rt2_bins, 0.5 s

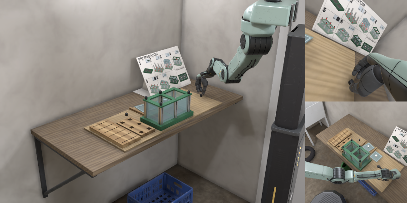R 563 -586 915, 0 0 -100, 82 -57 0, 24, tips 20 35 149, 31 77 150, 8 77 150, -13 49 80. Base. Camera -345 1640 1913, 46 -79 -41, -86 -50 0

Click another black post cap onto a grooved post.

0 127 130 117 130 128 128 203 128 128 128 128 128 128 128 128 128 128 128 128 128 128 128
